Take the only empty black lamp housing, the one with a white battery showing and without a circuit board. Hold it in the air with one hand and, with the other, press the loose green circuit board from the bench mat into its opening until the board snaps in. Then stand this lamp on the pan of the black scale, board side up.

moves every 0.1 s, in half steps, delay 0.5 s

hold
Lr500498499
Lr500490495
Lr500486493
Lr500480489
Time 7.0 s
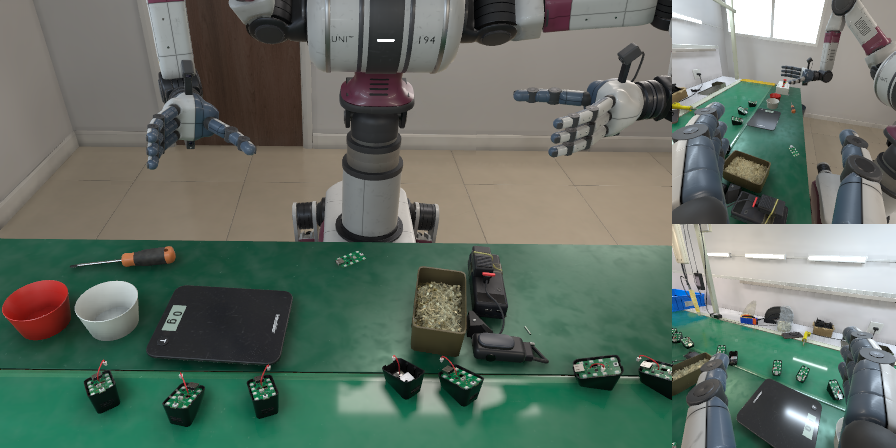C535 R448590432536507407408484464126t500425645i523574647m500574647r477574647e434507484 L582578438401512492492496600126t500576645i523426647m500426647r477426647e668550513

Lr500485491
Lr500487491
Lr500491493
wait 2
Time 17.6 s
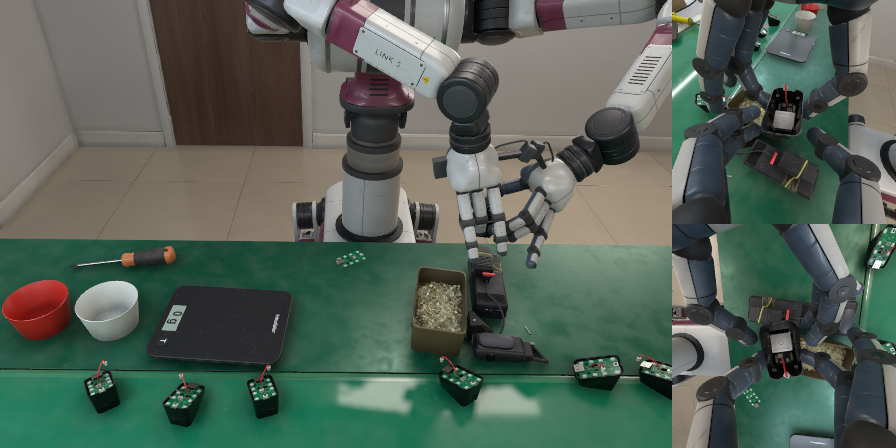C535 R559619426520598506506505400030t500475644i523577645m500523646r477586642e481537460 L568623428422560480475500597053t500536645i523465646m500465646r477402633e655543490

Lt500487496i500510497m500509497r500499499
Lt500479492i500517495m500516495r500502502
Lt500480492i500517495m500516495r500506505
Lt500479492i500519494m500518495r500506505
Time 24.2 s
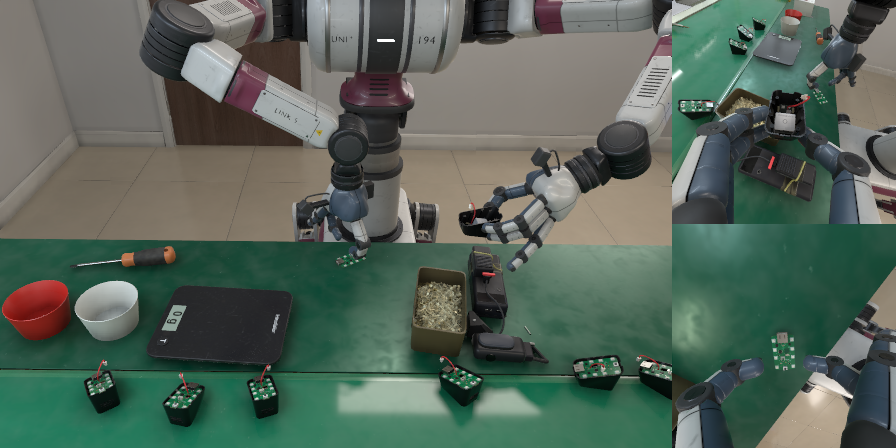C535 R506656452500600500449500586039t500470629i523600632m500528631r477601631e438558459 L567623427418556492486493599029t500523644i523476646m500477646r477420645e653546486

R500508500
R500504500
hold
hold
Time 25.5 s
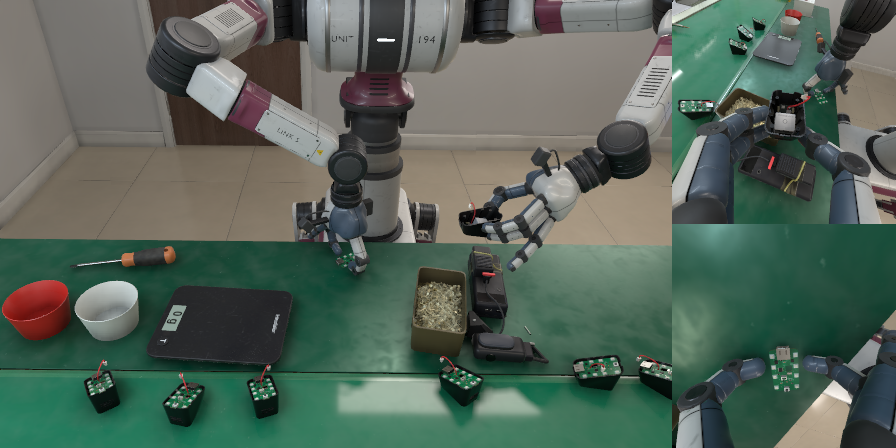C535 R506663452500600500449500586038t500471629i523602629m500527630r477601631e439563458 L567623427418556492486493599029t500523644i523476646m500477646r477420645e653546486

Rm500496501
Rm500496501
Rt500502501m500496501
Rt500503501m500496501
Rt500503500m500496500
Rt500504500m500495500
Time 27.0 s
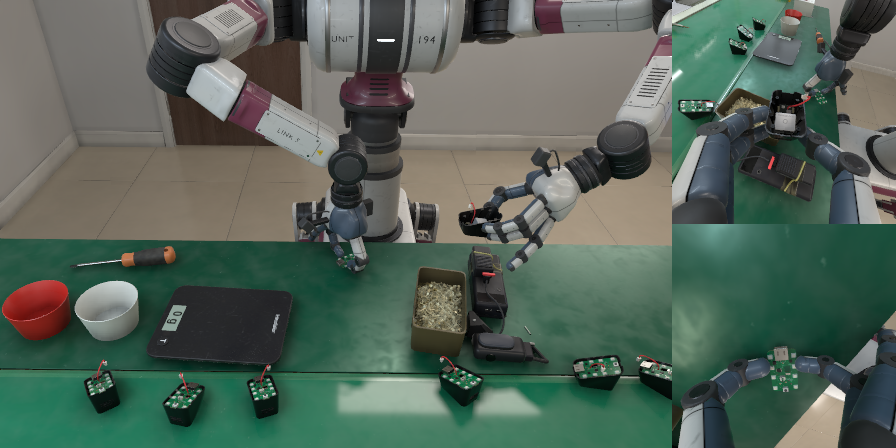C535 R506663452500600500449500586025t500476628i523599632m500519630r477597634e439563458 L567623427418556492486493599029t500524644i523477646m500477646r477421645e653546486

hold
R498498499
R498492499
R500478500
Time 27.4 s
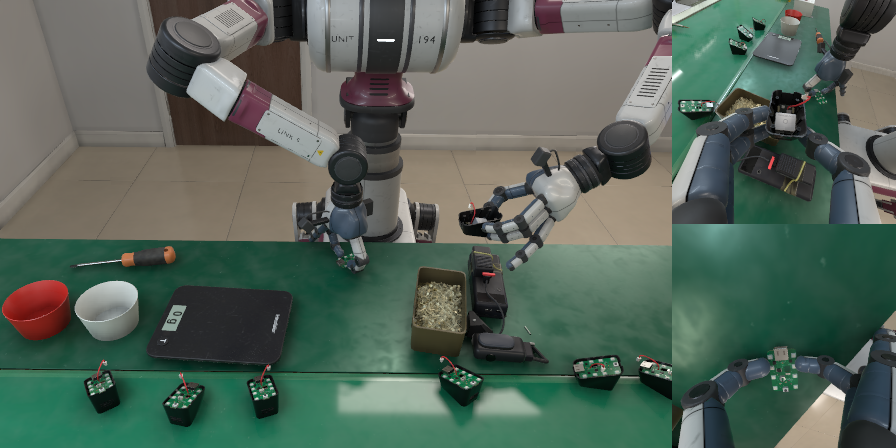C535 R506663452500600500449500586025t500476628i523597634m500519630r477593638e439563458 L567623427418556492486493599029t500524644i523477646m500477646r477422645e653546486

R502460501e488476505
R500436500501502498500e485464508
R501412498501506498500e478450512
R512404495501512496500e484448512
R526410491504518493500e495456509
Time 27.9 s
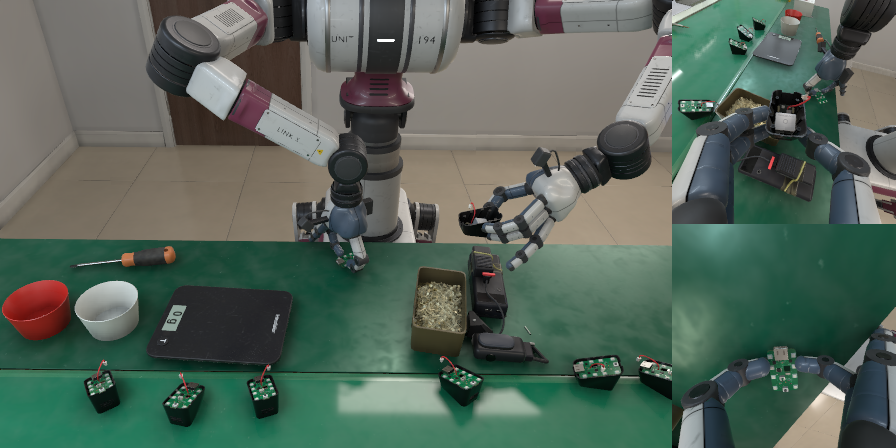C535 R506663452500600500449500586024t500476629i523596635m500519630r477591638e439562458 L567623427418556492486493599029t500524644i523477646m500477646r477422645e653546486

R547422483507524492500e515468500
R569434472507528490500e534480491
R584442469508528488500e550486486
R589446468507528490500e555490485
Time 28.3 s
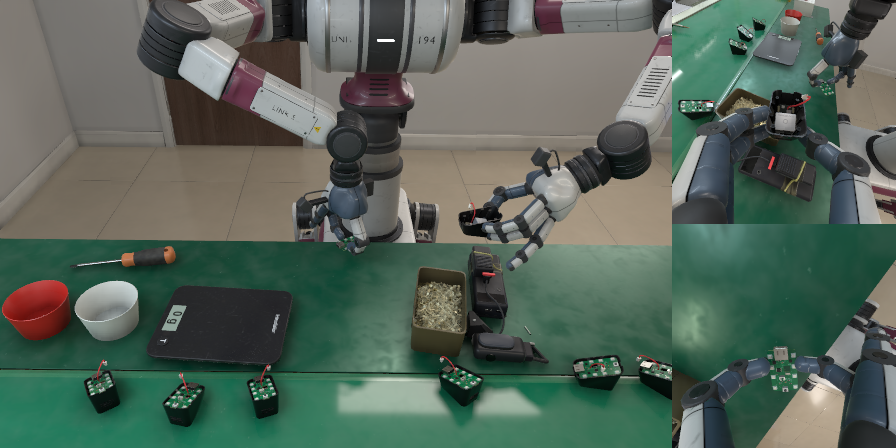C535 R506649451501600500451501587024t500476629i523592638m500519630r477591638e436555460 L567623427418556492486493599029t500524644i523477646m500477646r477422645e653546487

R589446468507528490500
R589448468507526490500
R584456470505520491500
R576468475502512494500e563500491
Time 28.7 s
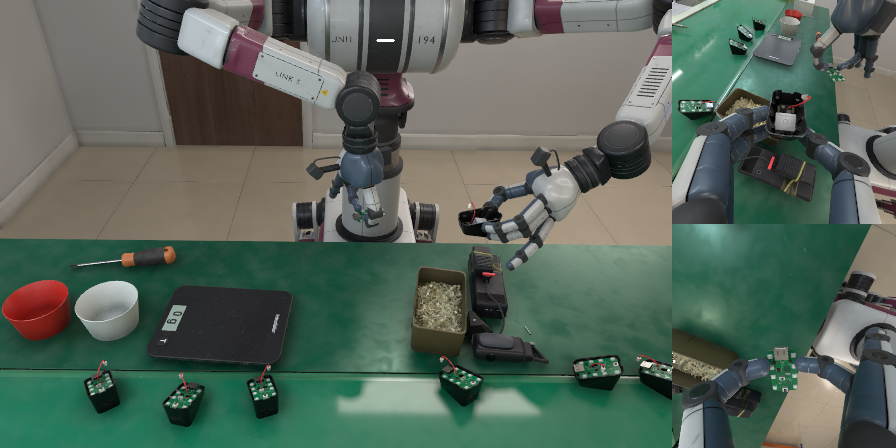C535 R516632448507600503466500594024t500476629i523592638m500519630r477591638e438547460 L567623427418556492486493599029t500524644i523477646m500477646r477422645e653546486

R562482481501506498500e554506493
R546498486
R529506492
R516504496
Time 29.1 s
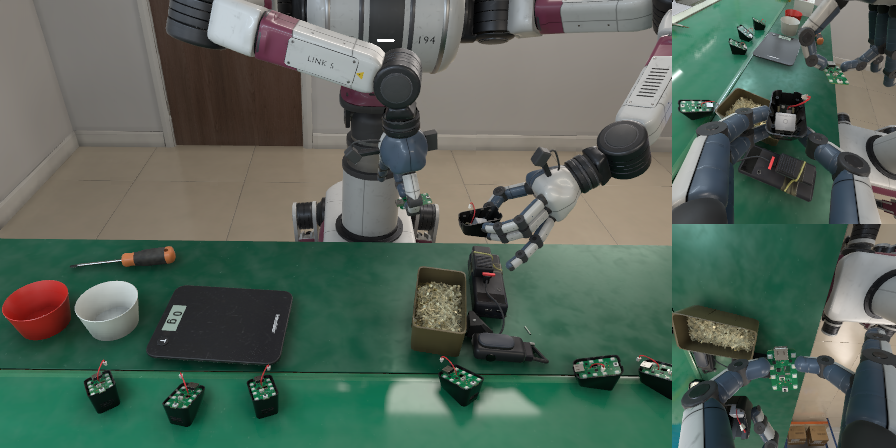C535 R535620441515599506486496599024t500476629i523592638m500519630r477591638e452545457 L567623427418556492486493599029t500524644i523477646m500477646r477422645e653546486

R506502500
hold
hold
hold
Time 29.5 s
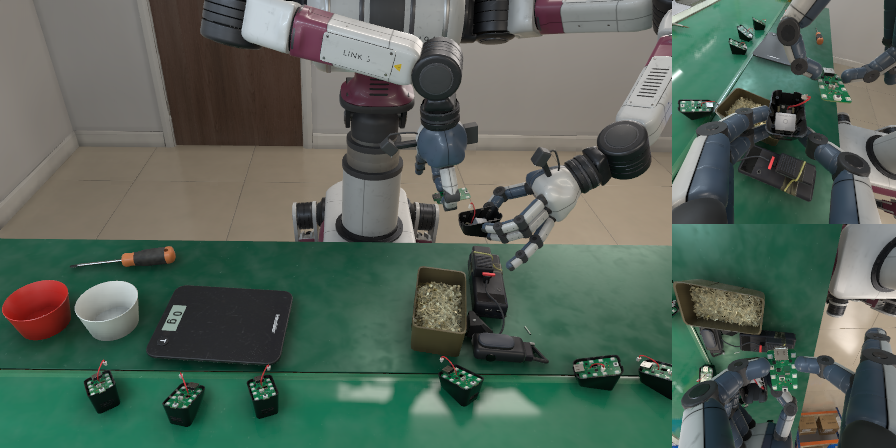C535 R549616437517598507492494600024t500476629i523592638m500519630r477591638e464545456 L567623427418556492486493599029t500524644i523477646m500477646r477422645e653546486

R499500498
R500500494
R501500488
R503500484
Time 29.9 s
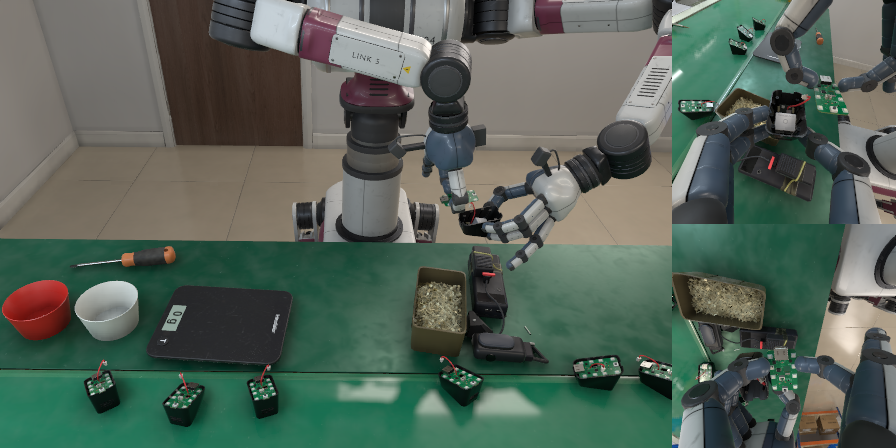C535 R551617437518598507492495600024t500476629i523592638m500519630r477591638e466545456 L567623427418556492486493599029t500524644i523477646m500477646r477422645e653546487

R503500482
R501500482
R501498482
R503494484
R501488488
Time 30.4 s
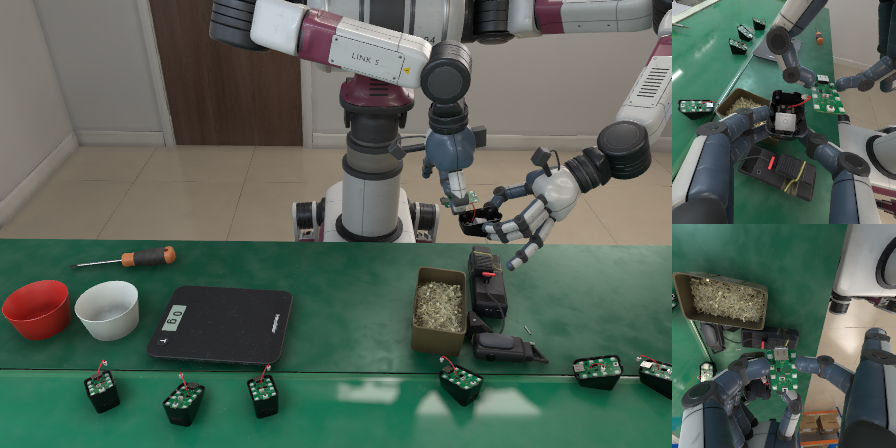C535 R551617436518598507492495600024t500476629i523592638m500519630r477591638e466546456 L567623427418556492486493599029t500524644i523477646m500477646r477422645e653546487

R500484492
R499486496
R499490498
hold
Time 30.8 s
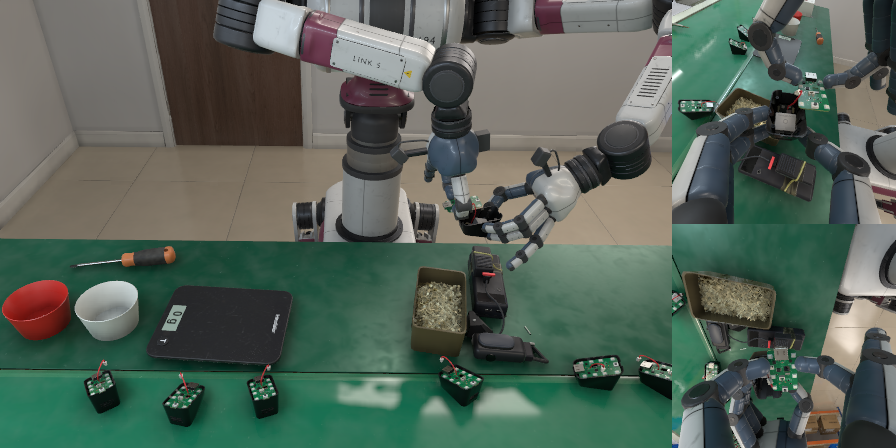C535 R552616432518598507492495600024t500476629i523592638m500519630r477591638e468546456 L567623427418556492486493599029t500524644i523477646m500477646r477422645e653546486

R500498500
hold
hold
hold
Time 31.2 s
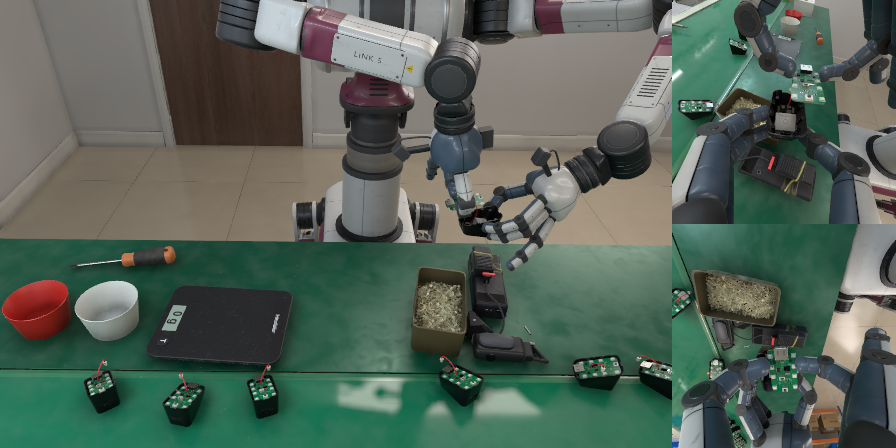C535 R552614430518598507492495600024t500476629i523592638m500519630r477591638e469545456 L567623427418556492486493599029t500524644i523477646m500477646r477422645e653546486

R503500497
R508500494
R516502488
R523502484
R521508485
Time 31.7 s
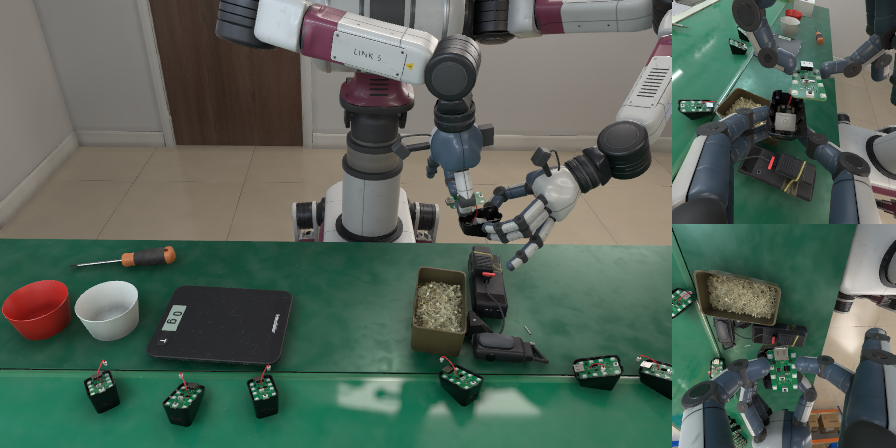C535 R552613430518598507492495600024t500476629i523592638m500519630r477591638e469545456 L567623427418556492486493599029t500524644i523477646m500477646r477422645e653546486

R515512490
R508512494 L500500500
R504508499
hold
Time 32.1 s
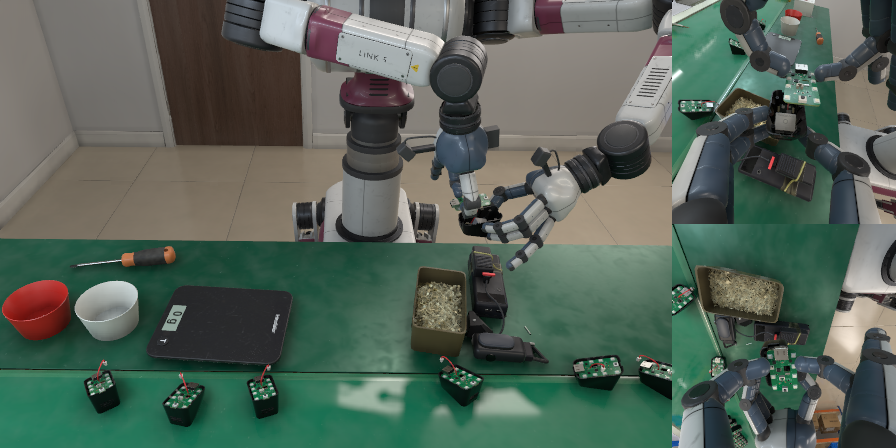C535 R555613427518598507492495600024t500476629i523592638m500519630r477591638e473546456 L567623427418556492486493599029t500524644i523477646m500477646r477422645e653546486

hold
hold
R502502501501500498500e496510499
R502504501499500498500
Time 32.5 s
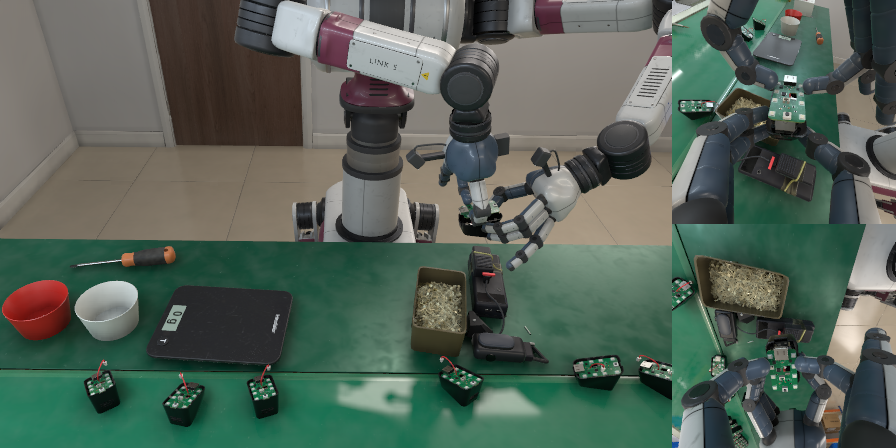C535 R557615426518598507492495600024t500476629i523592638m500519630r477591638e476548456 L567623427418556492486493599029t500524644i523477646m500477646r477422645e653546486

R500508500499500498500
R499510502499500498500
R501512502
R501510502
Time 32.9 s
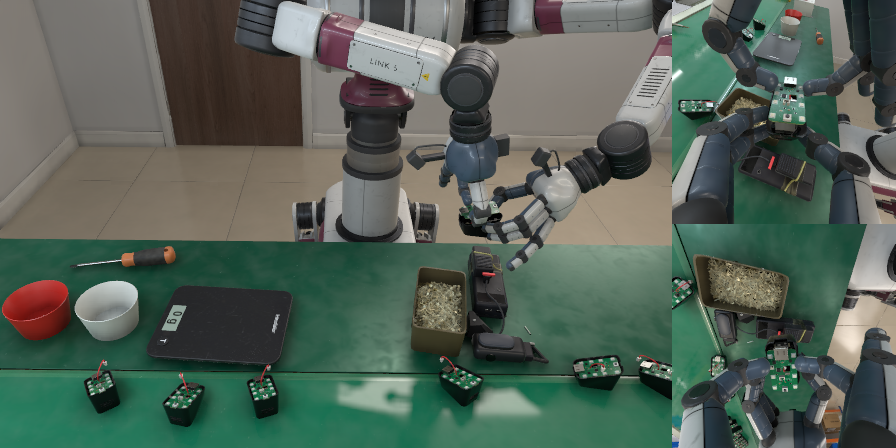C535 R557616426518598507492495600024t500476629i523592638m500519630r477591638e475548456 L567623427418556492486493599029t500524644i523477646m500477646r477422645e653546486

R502508501
hold
hold
hold
